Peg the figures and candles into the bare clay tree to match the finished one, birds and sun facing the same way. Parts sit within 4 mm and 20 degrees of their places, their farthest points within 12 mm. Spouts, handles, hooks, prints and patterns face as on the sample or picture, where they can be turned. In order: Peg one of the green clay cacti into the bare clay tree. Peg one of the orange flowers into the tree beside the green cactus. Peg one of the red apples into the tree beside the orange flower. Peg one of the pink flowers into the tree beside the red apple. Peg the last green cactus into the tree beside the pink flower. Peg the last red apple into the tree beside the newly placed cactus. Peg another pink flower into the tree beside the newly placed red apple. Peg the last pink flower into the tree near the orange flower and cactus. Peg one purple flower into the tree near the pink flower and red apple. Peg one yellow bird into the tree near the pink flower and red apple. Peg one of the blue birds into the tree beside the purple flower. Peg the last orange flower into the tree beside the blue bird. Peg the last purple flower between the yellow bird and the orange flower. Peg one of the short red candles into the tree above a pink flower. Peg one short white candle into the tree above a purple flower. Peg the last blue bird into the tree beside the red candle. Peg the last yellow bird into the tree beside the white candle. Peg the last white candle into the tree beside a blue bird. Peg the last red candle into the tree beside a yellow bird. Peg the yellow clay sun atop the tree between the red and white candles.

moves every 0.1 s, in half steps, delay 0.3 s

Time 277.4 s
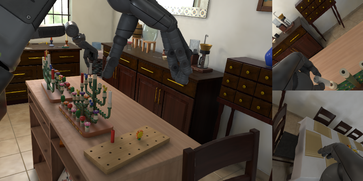C519 R505524345500600500599500516096t515488623i521606624m504606625r487607622l472604602e450531296 L445582580500600500418500443005t515468624i516441625m507455563r490458556l478459551e352543539

L501510497
L501514497
L502498499
L500494500
hold
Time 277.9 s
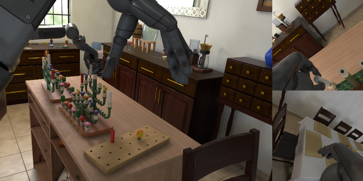C519 R505524345500600500599500516096t515488623i521606624m504606625r487607622l472604602e451531296 L446585579500600500418500443005t516468624i516441625m507455563r490457555l478458551e352543539

hold
Lt500489497
hold
Lt500487496i502511496
L501500497t501486496i502513496
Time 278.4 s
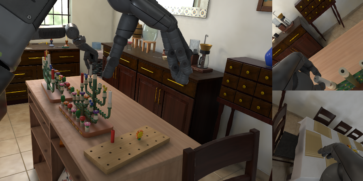C519 R505524345500600500599500516096t515488623i521606624m504606625r487607622l472604602e450531296 L445585580500600500418500443005t516468624i516441625m507455563r490457555l478458551e352543539

L501504497t501485495
L499506498i502513495
L499510498
L499514498
L501516497
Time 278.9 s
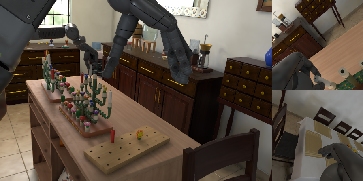C519 R505524345500600500599500516096t515488623i521606624m504606625r487607622l472604602e451531296 L446585580500600500418500443004t515467624i516441625m507455563r490457555l478458551e352543539

L502516499
L502518499
L500520500
L499522498
L500522500
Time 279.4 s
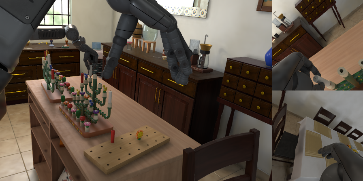C519 R505524345500600500599500516096t515488623i521606624m504606625r487607622l472604602e450531296 L446586579501600500418501443004t515466624i516440625m507455563r490457555l478458551e352543539

L500520500
L500518500
hold
L500500500500500500500
hold
